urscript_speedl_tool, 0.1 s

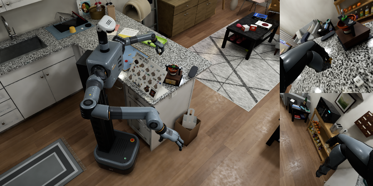R 151 1096 673, 0 100 0, 97 0 -24, 96, tips 16 -13 122, 29 106 123, 6 107 124, -18 107 121. L 174 1321 1871, 1 100 -1, -98 1 21, 8, tips 16 -33 124, 25 -60 125, 6 -54 124, -14 -43 56. Base. Camera 1494, -2 71 70, 100 2 0

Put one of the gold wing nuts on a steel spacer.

speedl(in_tool([0.000, 0.000, 0.000, 0.00, 0.00, 0.00]), a=5) # right
rq_move(0) # right
set_thumb([0.000, 0.000, 0.000]) # right
set_index([0.000, 0.000, 0.000]) # right
set_middle([0.000, 0.000, 0.000]) # right
set_ring([0.000, 0.000, 0.000]) # right
speedl(in_tool([0.097, -0.212, -0.054, 0.01, 0.01, 0.49]), a=5) # left
rq_move(255) # left
set_thumb([0.000, 0.000, 0.000]) # left
set_index([0.000, 0.000, 0.000]) # left
set_middle([0.000, 0.000, 0.000]) # left
set_ring([0.000, 0.000, 0.000]) # left
set_base([0.000, 0.000, 0.00])
